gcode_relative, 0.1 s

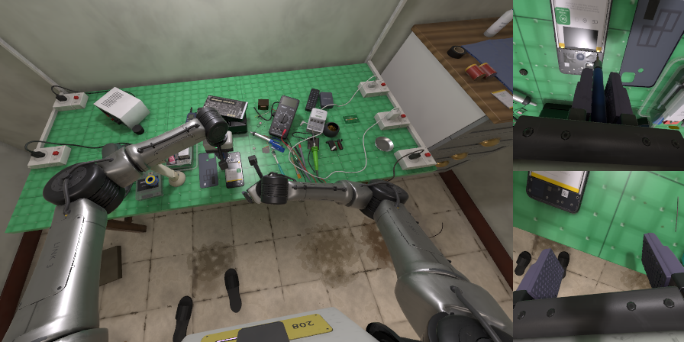R 415 -42 60, 37 21 -90, 49 -87 0, 94. L 564 71 89, 0 0 -100, 7 100 0, 17. Camera 219 -9 666, 40 -6 -92, -15 -99 0

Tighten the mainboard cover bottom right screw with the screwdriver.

T2 G91 G1 X0.7 Y0.1 Z1.0 A0.2 B-0.3 C12.5 S27.6
